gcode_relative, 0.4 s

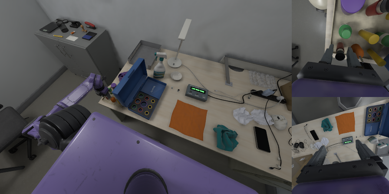R 428 -264 628, 0 0 -100, 0 100 0, 94. L 319 484 48, -1 0 -100, 6 -100 0, 43. Base. Head 25 62. Camera 109 27 751, 43 20 -88, 42 -91 0

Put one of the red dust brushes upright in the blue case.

T2 G91 G1 X-0.1 Y-0.1 Z-0.7
